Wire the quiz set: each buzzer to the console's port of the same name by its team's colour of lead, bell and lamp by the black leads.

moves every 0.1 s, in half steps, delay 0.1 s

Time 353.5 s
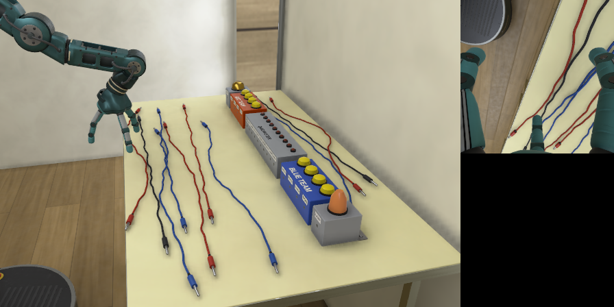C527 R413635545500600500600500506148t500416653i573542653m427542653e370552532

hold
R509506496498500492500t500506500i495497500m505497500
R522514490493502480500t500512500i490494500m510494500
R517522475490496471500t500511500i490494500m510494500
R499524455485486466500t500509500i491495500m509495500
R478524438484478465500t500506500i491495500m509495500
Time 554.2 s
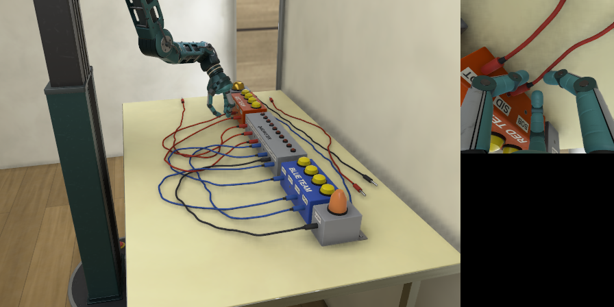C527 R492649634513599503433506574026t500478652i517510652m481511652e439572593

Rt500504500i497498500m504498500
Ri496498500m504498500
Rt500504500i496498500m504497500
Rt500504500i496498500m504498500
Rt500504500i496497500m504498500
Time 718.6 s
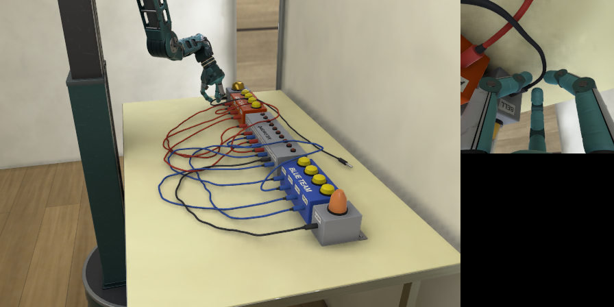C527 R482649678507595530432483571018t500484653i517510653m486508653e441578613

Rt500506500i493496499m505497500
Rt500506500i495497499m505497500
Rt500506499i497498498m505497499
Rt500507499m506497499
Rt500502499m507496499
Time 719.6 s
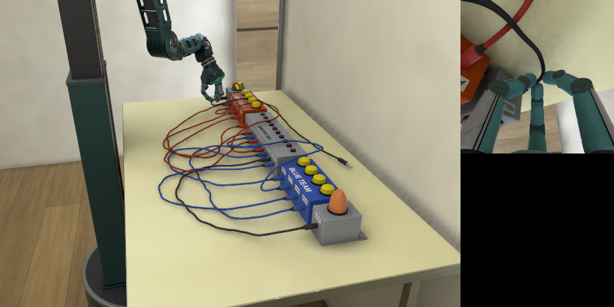C527 R482649677507595530432483571006t500490654i513507652m492505654e441578613

Ri466480470
Ri469482473
Ri471483474
Rt500528482i476486481m532481471
Ri477487481m532482472
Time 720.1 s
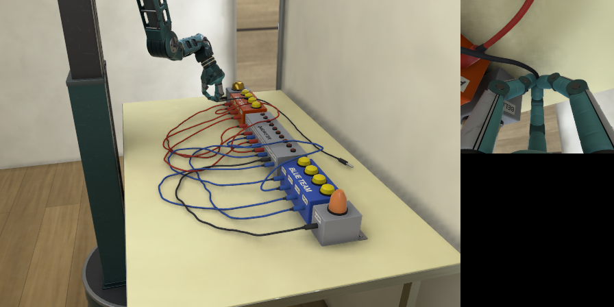C527 R482649677507595530432483571001t500490654i507504649m492504654e441578613

Rt500531480i474485478m535480468
Rt500533477i471483474m537478463
hold
hold
hold
hold
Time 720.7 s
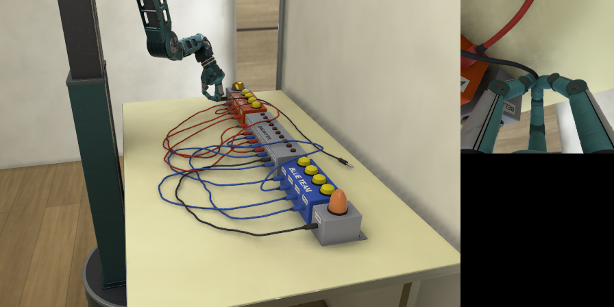C527 R482649678507595530432483571001t500490654i506504649m492504654e441578613

R507500504
R513498505
R515496506
R516496507
R522496511
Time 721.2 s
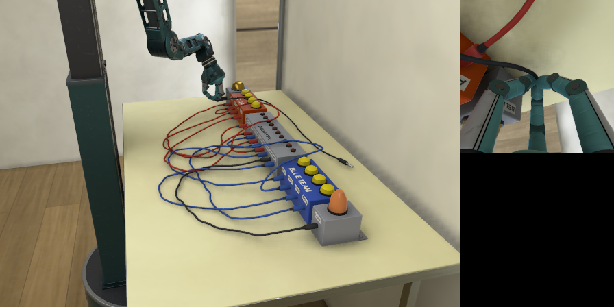C527 R483648678506595529432483571000t500491653i506503649m492504654e442578614

R526496511
R528496512
R528494512
hold
hold
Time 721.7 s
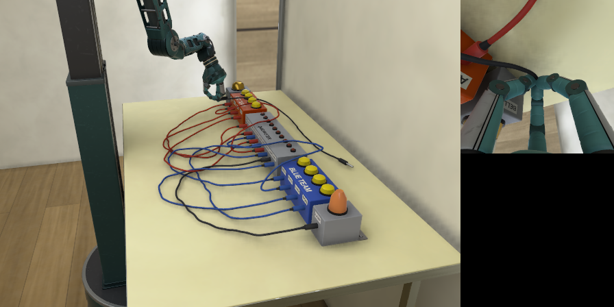C527 R484648678505596529432482571000t500491653i506503649m492504654e442577615

R522498511
R515500506i473484475
R507500504
R503502502
R503502502
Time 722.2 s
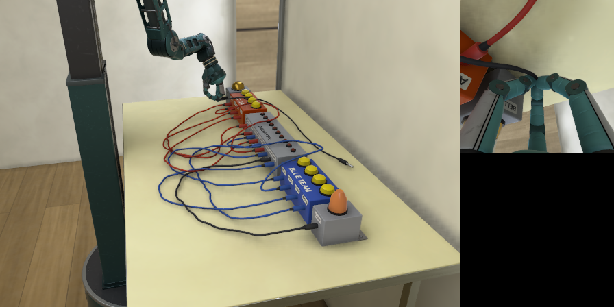C527 R483649678506595529432483571000t500491653i505503649m492504654e442578614

hold
hold
R502500501500500500500t500529480i476486479m534480468
R499500502500498500500t500514490i489494492m518489484
R499500502t500495498i507504502m497502496
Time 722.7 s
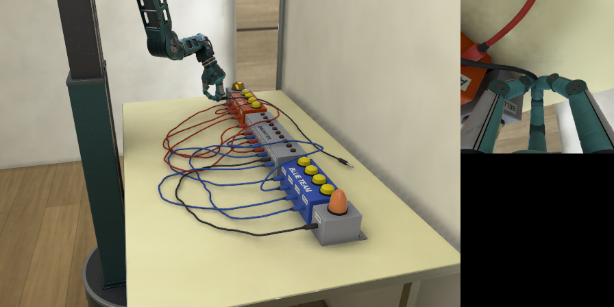C527 R483649678507595530432483571000t500490653i505503648m492504654e441578614

R498500499t500488499i513508504m489506498
R492494498t500487500i515509505m488507499
R489490496499502502500t500490500i514508504
R489486496504510509500t500497500i505503501m496502501
R489484496509520517500t500501500i500500501
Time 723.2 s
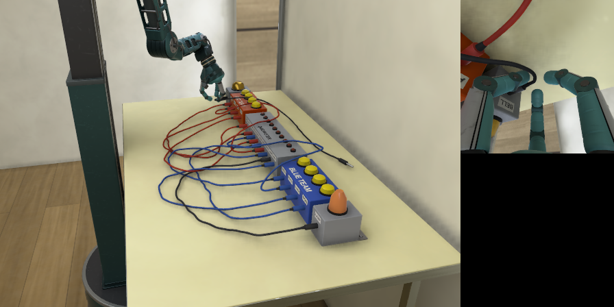C527 R482647678506595530432482571027t500478652i519511652m482510652e441578613

R491480492514532523500i498499500
R491476488518542525500i498499500
R494474478520550526500t500501500
R497472473521556524500
R503474467520558521500
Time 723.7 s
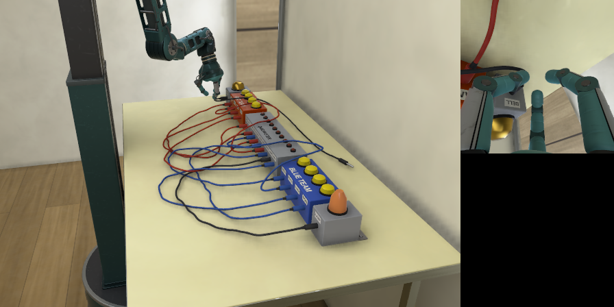C527 R479642675500591542461462584027t500478652i519511653m481511652e440579608

R510476464517558519500
R515478460516560516500
R516478458515560514500
R519478456516560512500
R523476453515562509500
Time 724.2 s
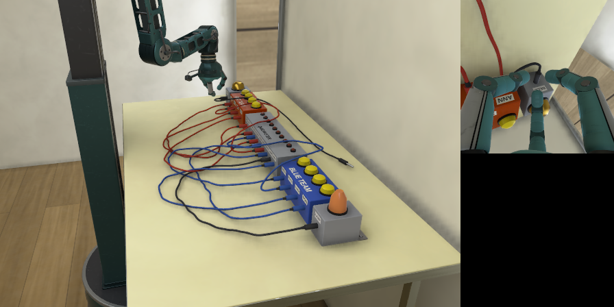C527 R482634665514583554520445581027t500479652i519511653m481511652e435581596

R525476450514562508500
R528476449512562507500
R532476447512562507500
R534476446510564506500
R537476445511564504500
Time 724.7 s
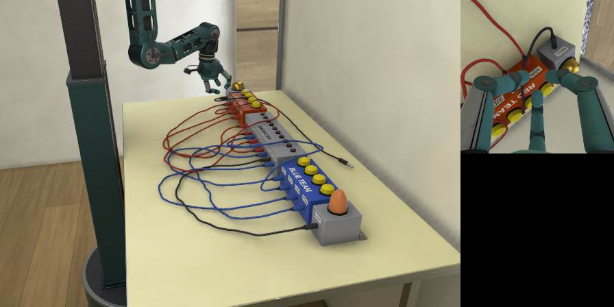C527 R490628651538579549562439549027t500479652i519511653m481511652e428581590

R538474444511564504500
R541472443511562504500
R542472441509562505500
R546472439509564505500
R548470438510564503500
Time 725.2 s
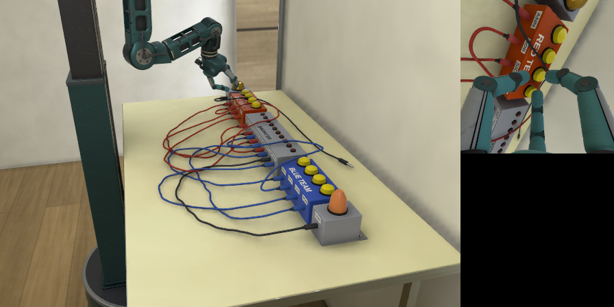C527 R501621635557577528580440501027t500479652i519511653m481511652e426580590

R551468437510564503500
R553466438510564503500
R554466437510564503500
R556464433510564503500
R559462433510564503500
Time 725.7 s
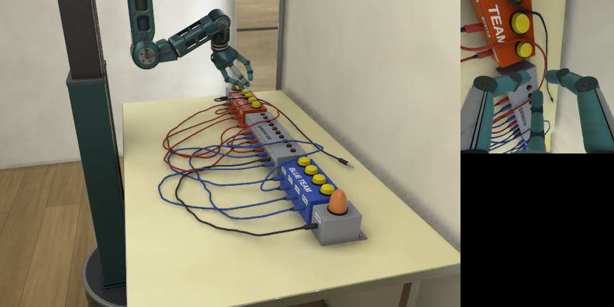C527 R515612618562578500568445451027t500479652i519511653m481511652e433581593

R563460433511564502500
R564460431512562503500
R565458429512562503500
R568456429512564503500
R571452428512564503500
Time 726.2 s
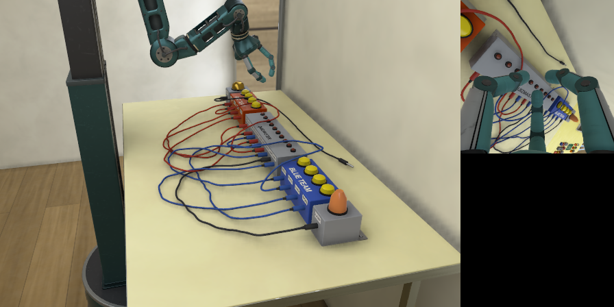C527 R530603601554581477536454419027t500479652i519511653m481511652e447580595

R572450426513562501500
R573448427513562501500
R574446426514564499500
R577444425516562500500
R581442422517562499500
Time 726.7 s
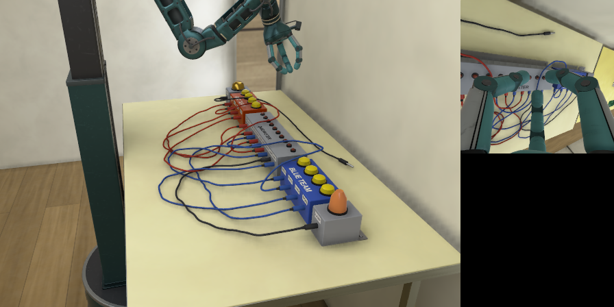C527 R550588579532586461479467408027t500479652i519511653m481511652e476569589

R583438424519560500500
R583436424522560499500
R582434425523558500500
R580432429528554500500
R577434437532550501500
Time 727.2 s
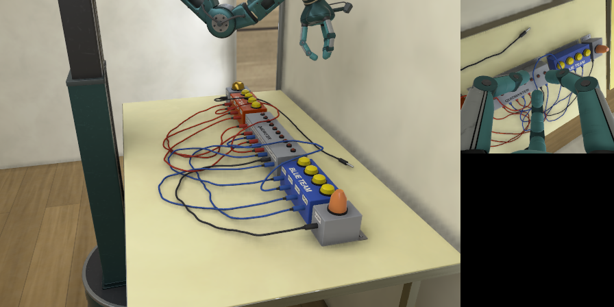C527 R571572559511594467434482427027t500479652i519511653m481511652e500545576

R566444448534540502500
R552454459534530502500
R537468473533520503500
R525478485527512505500
R512490495517504503500
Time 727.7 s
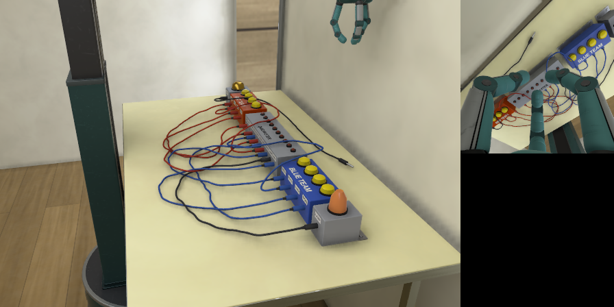C527 R584561549501600492415497447027t500479652i519511653m481511652e509521565

hold
hold
hold
R500500500
hold
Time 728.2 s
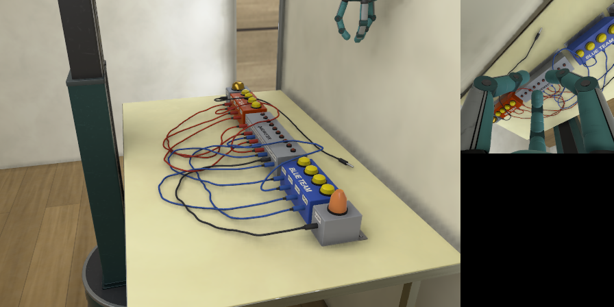C527 R586559548500600500414500448027t500479652i519511653m481511652e510514563

R500500500
R500506500e500510500
R499514502e500518500
R499522502e500524500
R500530500e500528500
R500538500e500538500
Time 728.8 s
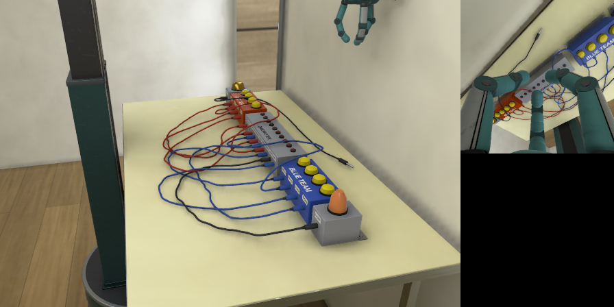C527 R586562548500600500414500448027t500479652i519511653m481511652e510517563

R500544500e500544500
R500548500e500548500
R500554500e498550499
R500552500e500548500
R500548500e500548500
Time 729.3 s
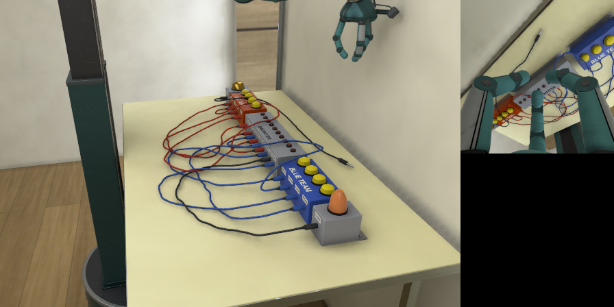C527 R586576548500600500414500448027t500479652i519511653m481511652e510531563

R500546500e500548500
R500546500e500548500
R500548500e500548500
R500548500e500548500
R500548500e500548500
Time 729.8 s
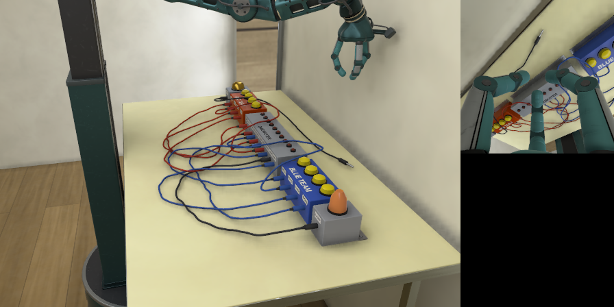C527 R586588548500600500414500448027t500479652i519511653m481511652e510544563

R500546500e500548500
R500546500e500548500
R500546500e500548500
R500548500e500548500
R500548500e500548500
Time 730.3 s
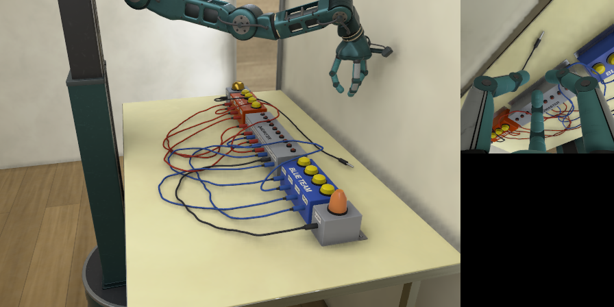C527 R586599548500600500414500448027t500479652i519511653m481511652e510554563

R500544500e500546500
R500544500e500546500
R500546500e500548500
R500550500e500550500
R500548500e500548500
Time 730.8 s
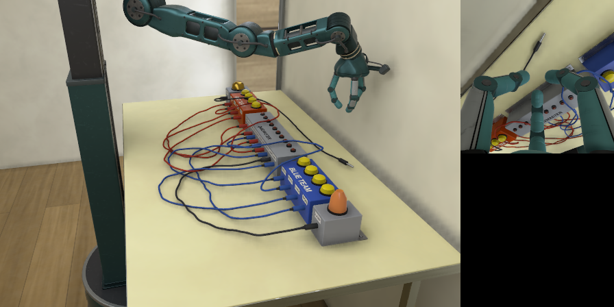C527 R586613548500600500414500448027t500479652i519511653m481511652e510568563

R500546500e500548500
R500546500e500548500
R500548500e500548500
R499548502e500548500
R499544502e500546500
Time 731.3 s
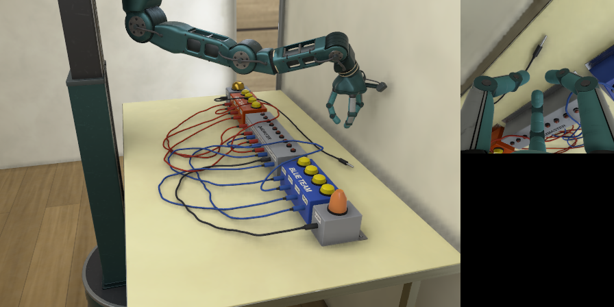C527 R586626548500600500414500448027t500479652i519511653m481511652e510581563

R500542500e500544500
R500544500e500544500
R500544500e500546500
R500544500e500546500
R500540500e500544500
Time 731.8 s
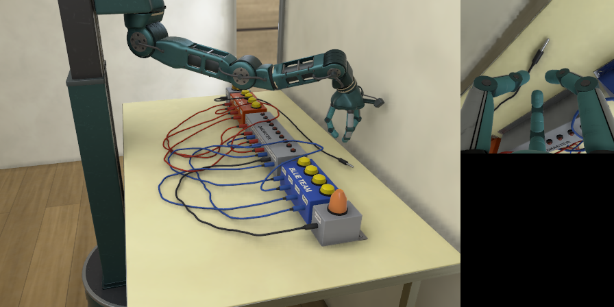C527 R586636548500600500414500448027t500479652i519511653m481511652e510590563

R500532500e500538500
R500522500e500528500
R500516500e499518502
hold
hold
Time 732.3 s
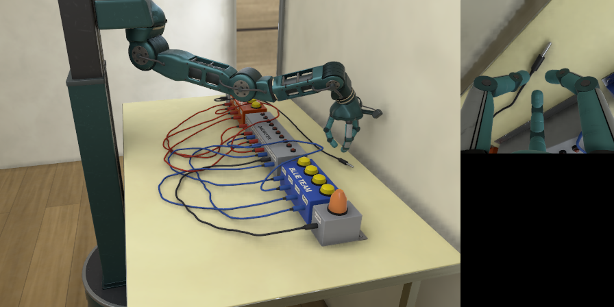C527 R586644548500600500414500448027t500479652i519511653m481511652e510599563

hold
hold
R501528498
R504550498
R501554498
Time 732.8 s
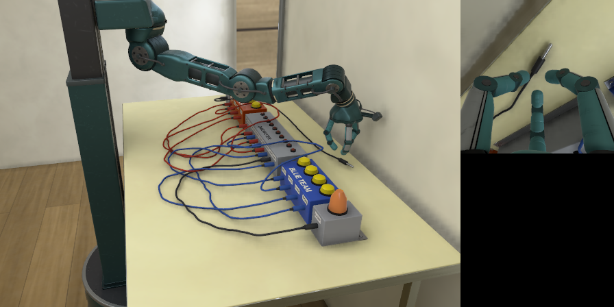C527 R586649548500600500414500448027t500479652i519511653m481511652e510600563

R500538500501500498500
R500526500
R500518500
hold
R500504500
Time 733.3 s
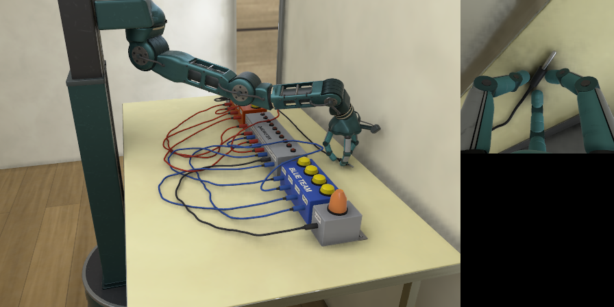C527 R586656548500600500414501448027t500479652i519511653m481511652e509602563

hold
hold
Rt500502500i498499500m502499500
Rt500505500i496498500m504498500
hold
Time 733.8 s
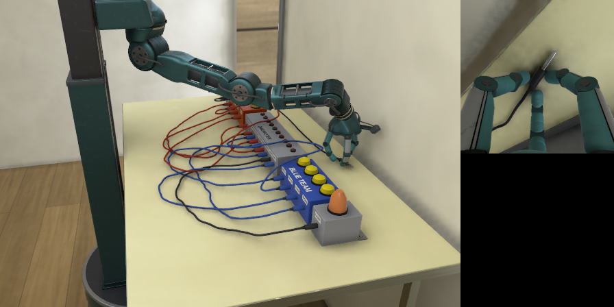C527 R586656548500600500414501448023t500480652i517510652m482510652e509602563

Rt500505500i496498500m504498500
Rt500499500i499500500m504498500
Rt500499500m504498500
Rm504498500
Rm504498500
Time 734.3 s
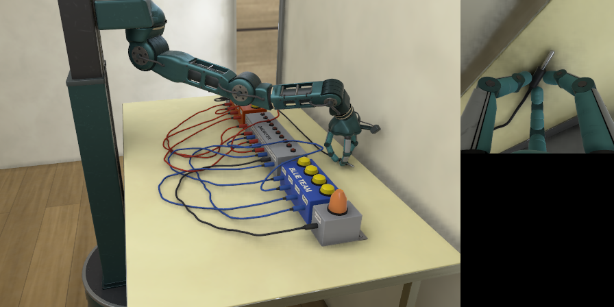C527 R586656548500600500414501448018t500482653i516509653m487507652e509602563

Rm502499500
Rt500512495i486492493m513492492
Rt500523487i473484481m525485480
Rt500526485i470482477m530483475
Rt500526485i475486480
Rm526485479
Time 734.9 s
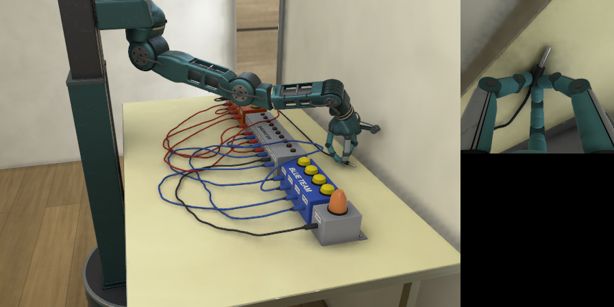C527 R586656548500600500414501448005t500483652i508504649m494504650e509602563

Rt500527484m526485478
Ri476486480
Rt500528483i475486479m527485477
Rm527484476
R500496500t500529482i474485477m528484475
R500490500i473485477e500490500
R500482500t500530481i473484476m529483474e500480500
R500472500e500470500
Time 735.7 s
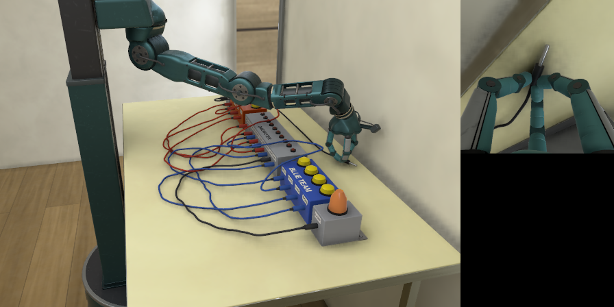C527 R586654548500600500414500448005t500483652i507504649m494503649e509602563

R500466500e500466500
R500460500e500462500
R500454500e500458500
R500448500e500456500
R499450502e500458500
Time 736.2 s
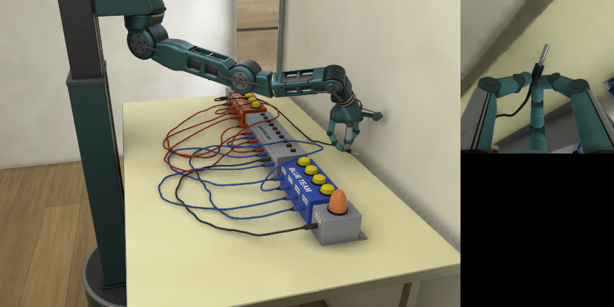C527 R586644548500600500414501448005t500483652i507504649m494503649e509592563

R499454502e500458500
R500458500e500456500
R500458500e500456500
R500458500e500456500
R500456500e500456500
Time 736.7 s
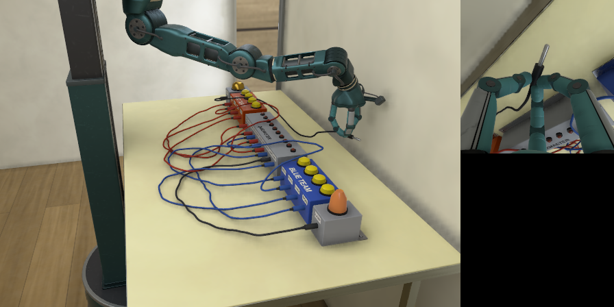C527 R586631548500600500414501448005t500483652i507504649m494503649e510579563

R500458500e500458500
R498460499e500460500
R498458499e500458500
R500454500e500456500
R500454500e502456501
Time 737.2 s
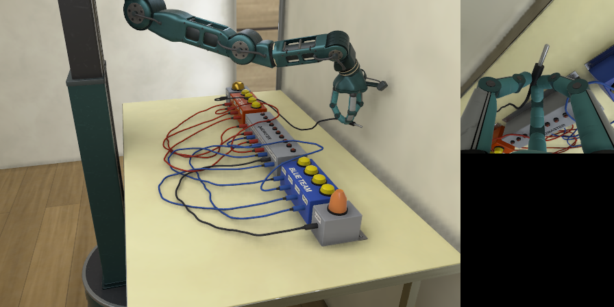C527 R586620548500600500414501448005t500483652i507504649m494503649e509567563

R499458502e500458500
R500456500e500456500
R500458500e500456500
R500458500e500456500
R499456502e500456500
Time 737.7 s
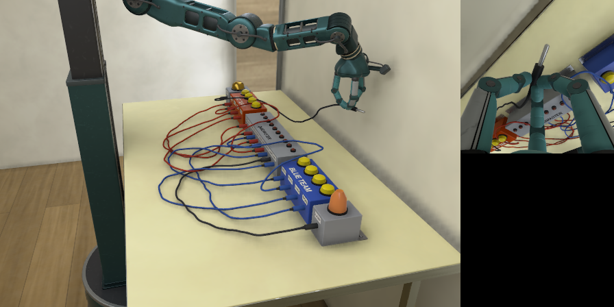C527 R586608548500600500414501448005t500483652i507504649m494503649e509556563

R500454500e500454500
R500456500e500456500
R500456500e500456500
R500456500e500456500
R500458500e500456500
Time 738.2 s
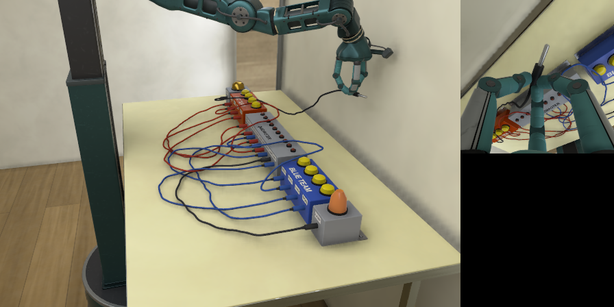C527 R586598548500600500414501448005t500483652i507504649m494503649e509547563

R500456500e500456500
R499456502e500458500
R500456500e500456500
R500460500e500458500
R500460500e500458500
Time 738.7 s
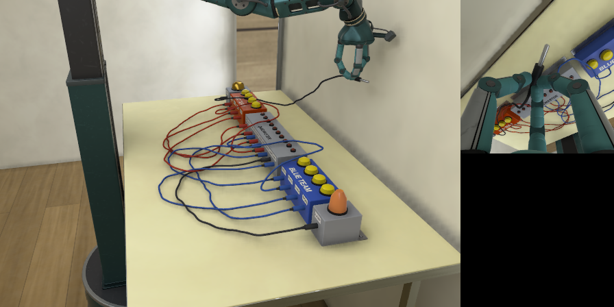C527 R586585548500600500414501448005t500483652i507504649m494503649e510533563

R500456500e500456500
R500456500e500456500
R500458500e500458500
R499462502e500460500
R500466500e500460500
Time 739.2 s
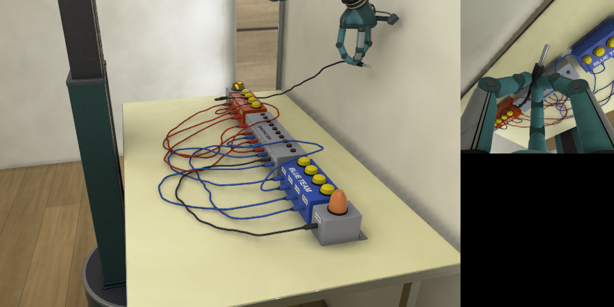C527 R586575548500600500414501448005t500483652i507504649m494503649e510522563

R500474500e500466500
R498484499e500478500
R500492500
R500496500
hold
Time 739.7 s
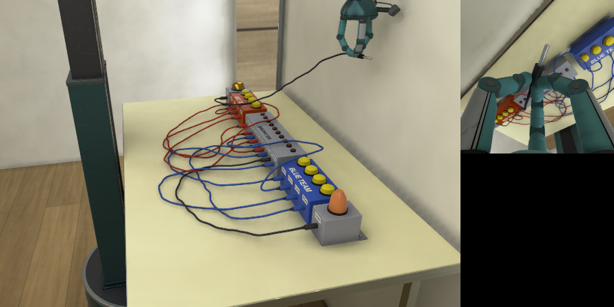C527 R586571548500600500414500448005t500483652i507504649m494503649e509517563

hold
hold
hold
hold
R488506509499496497500
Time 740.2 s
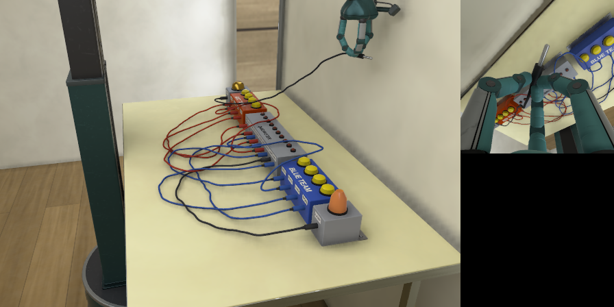C527 R586571548500600500414501448005t500483652i507504649m494503649e509517563

R472514516499492497500
R450526529499488497500
R434530537500486496500
R413538548500482496500
R398540554499480497500
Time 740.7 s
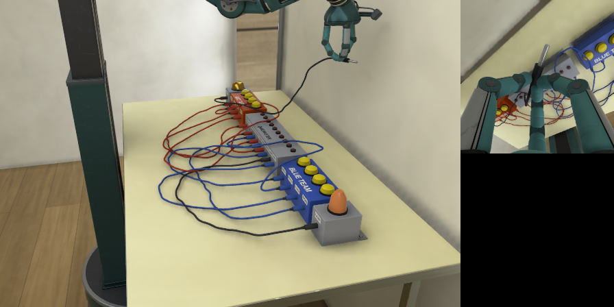C527 R573577555505600500421504439005t500483652i507504649m494503649e498544567

R393540559499480497500
R391540558500480500500
R393538559500478500500
R393538559500478500500
R392538557500478500500
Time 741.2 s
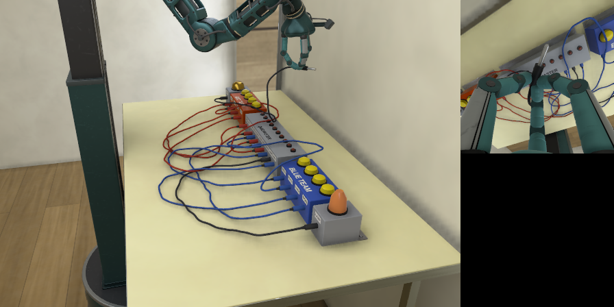C527 R545587570508600500434505425005t500483652i507504649m494503649e477567577

R392540557502478501500
R393542555502476501500
R393544555501474503500
R395550552499474502500
R399556549499472502500
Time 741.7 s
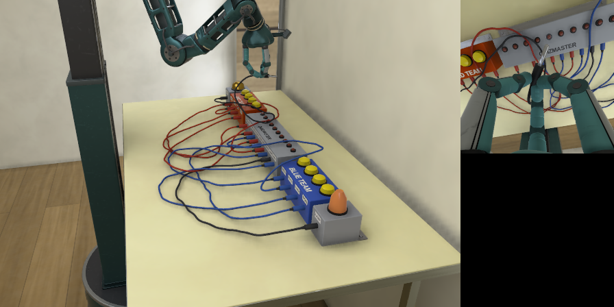C527 R519597583508600501449505414005t500483652i507504649m494503649e457577585

R402564547501470503500
R410574542501466503500
R426592530500464504500
R445606518497464505500
R472616504497466505500
